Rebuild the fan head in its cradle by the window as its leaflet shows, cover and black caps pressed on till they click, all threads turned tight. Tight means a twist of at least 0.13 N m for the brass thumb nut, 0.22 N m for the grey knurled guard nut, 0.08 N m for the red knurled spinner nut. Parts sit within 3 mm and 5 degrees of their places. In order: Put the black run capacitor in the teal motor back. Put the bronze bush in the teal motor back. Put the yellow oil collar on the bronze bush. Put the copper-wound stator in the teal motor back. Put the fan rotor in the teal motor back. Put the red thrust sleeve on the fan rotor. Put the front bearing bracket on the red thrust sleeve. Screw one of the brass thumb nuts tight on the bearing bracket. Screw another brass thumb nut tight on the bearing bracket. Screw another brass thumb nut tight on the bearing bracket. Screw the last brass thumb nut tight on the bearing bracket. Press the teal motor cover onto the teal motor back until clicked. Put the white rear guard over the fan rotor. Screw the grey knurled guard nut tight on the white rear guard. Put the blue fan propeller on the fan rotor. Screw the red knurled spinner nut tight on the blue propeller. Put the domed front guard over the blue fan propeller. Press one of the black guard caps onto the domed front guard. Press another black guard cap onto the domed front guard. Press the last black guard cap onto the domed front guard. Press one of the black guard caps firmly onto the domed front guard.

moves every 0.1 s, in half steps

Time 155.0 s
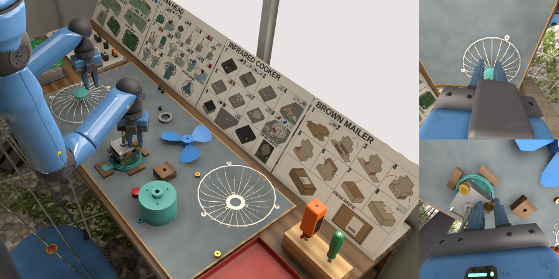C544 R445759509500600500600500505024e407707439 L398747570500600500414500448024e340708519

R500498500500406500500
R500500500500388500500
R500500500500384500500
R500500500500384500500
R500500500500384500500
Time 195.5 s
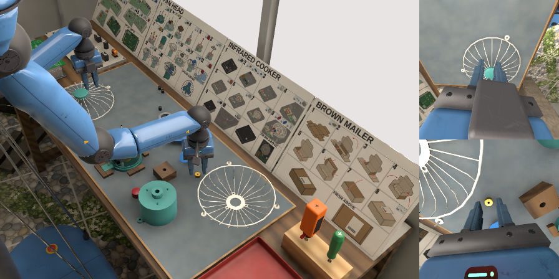C544 R496774493500600499401500486032e431701450 L398747570500600500414500448024e340708519

R500522500
R500512500
hold
hold
R500498500500500500468
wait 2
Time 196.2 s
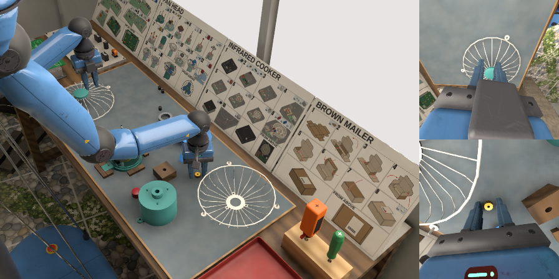C544 R496777493500600500401500486032e431701450 L398747570500600500414500448024e340708519

hold
hold
hold
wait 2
R496478501
R487456503500496500500
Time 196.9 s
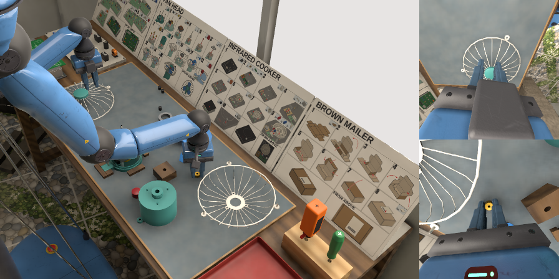C544 R496775493500600500401500486017e431701450 L398747570500600500414500448024e340708519

R469446507500480500500
R446446510501460502500
R430446515501440502500
R420446518500426500500
R418444519500422500500
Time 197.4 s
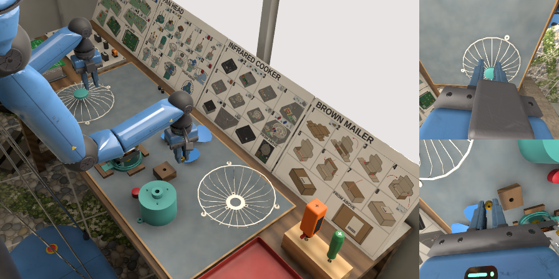C544 R481760497501600500416501445017e420705445 L398747570500600500414500448024e340708519

R417444518498420501500
R415444519498420501500
R417446521501420502500
R418446519503420498500
R419444521506420495500
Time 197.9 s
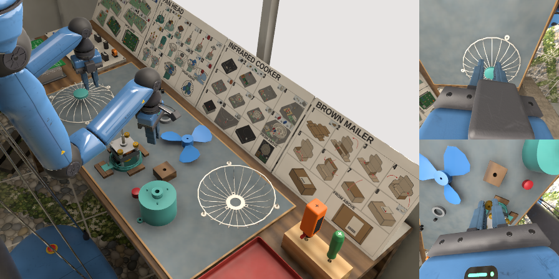C544 R459744502502600502477502403017e410707441 L398747570500600500414500448024e340708519

R419446521509420493500
R422450521511426491500
R434464517509442493500
R446480515505456496500
R438492516502450496500
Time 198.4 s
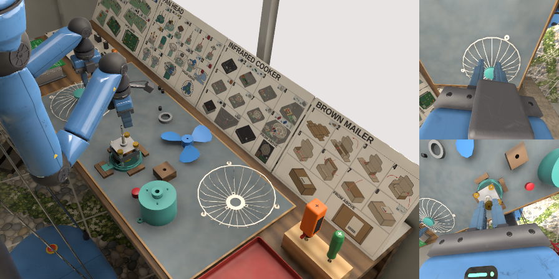C544 R439733508506599511537509408017e404708435 L398747570500600500414501448024e340708519

R430498518499440496500
R437504514498446497500
R453512509496460501500
R473530504491476502500
R486548501487488503500
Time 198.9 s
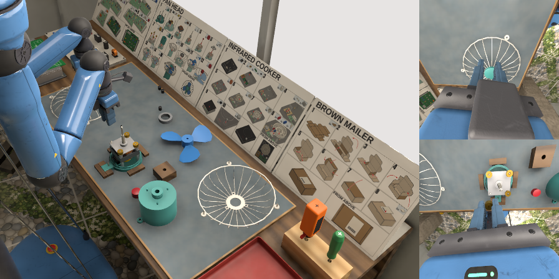C544 R425736511503600509572504431017e403708434 L398747570500600500414501448024e340708519

R493566498487496506500
R498574497488498504500
R500562497
R500540500
R500518500500502500500
